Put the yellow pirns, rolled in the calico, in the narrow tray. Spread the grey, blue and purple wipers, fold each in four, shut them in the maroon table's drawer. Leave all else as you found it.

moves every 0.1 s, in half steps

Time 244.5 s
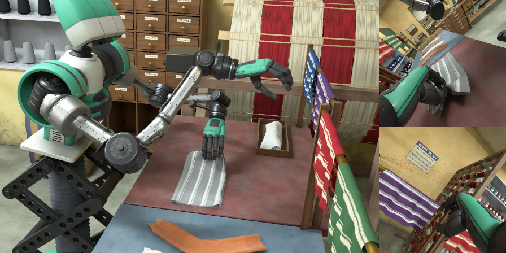C523 R566588522570570487569429487032t515524624i521570625m504570625r487571622l473573610e462624491 L522666576495598478521522595001t516457622i521442624m504441625r487445622l472442609e475643666

L501484497492500502500
L499490498494500501500
hold
L500496500498500501500
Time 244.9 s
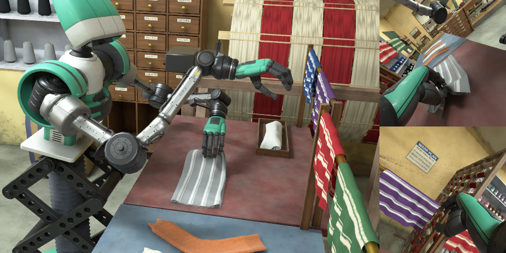C523 R566588522570570487569429487032t515524624i521570625m504570625r487571622l473573610e462625491 L522665576495597475521526594001t516457622i521442624m504441625r487445622l472442609e474643666

hold
hold
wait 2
L498498496502500499500
L496496493
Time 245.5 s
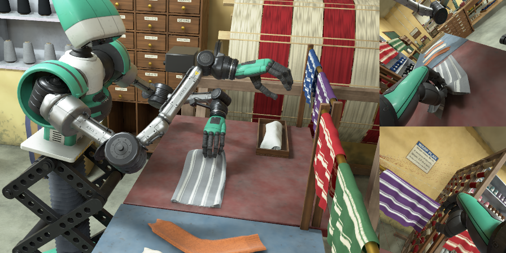C523 R566588522570570487569429487032t515524624i521570625m504570625r487571622l473573610e462624491 L522664576494597475521526594001t516457622i521442624m504441625r487445622l472442609e475643666

L496492484506500499500
L495488478508498498500
L495484469512498498500
L493482461514498497500
